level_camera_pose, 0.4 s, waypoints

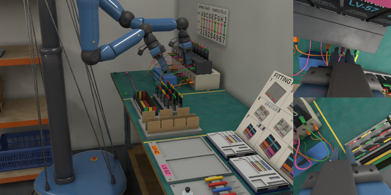R 97 461 1682, 48 88 -8, -15 0 -99, 24. L 234 473 1845, 17 98 5, 27 0 -96, 24. Base. Camera 622, 0 35 94, 100 1 0
R524615671548588492485500401024 L558618711517598505527500404024 B500500500

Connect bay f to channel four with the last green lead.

R515619672539591487468500405024 L543614721520597510550499413024
